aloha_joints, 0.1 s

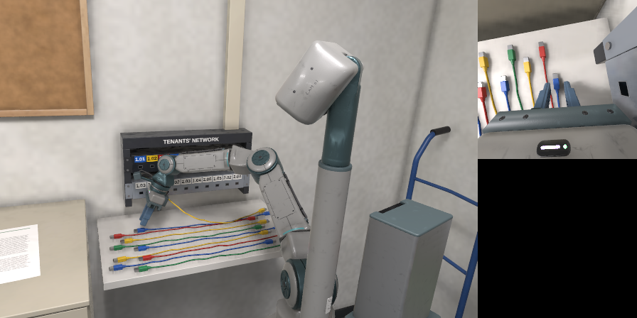R joints 28 59 62 72 -33 57 -44, 715 123 44, 15 40 -90, 93 -36 0, 27. Torso joints 372. Base. Camera -416 627 660, 74 -61 -30, -62 -78 5
[0.481, 1.028, 1.080, 1.265, -0.579, 1.000, -0.765, 0.24, 0.372, 0.000, 0.000, 0.000]

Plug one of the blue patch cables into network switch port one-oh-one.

[0.480, 0.998, 1.042, 1.328, -0.586, 0.912, -0.628, 0.24, 0.373, 0.000, 0.000, 0.000]
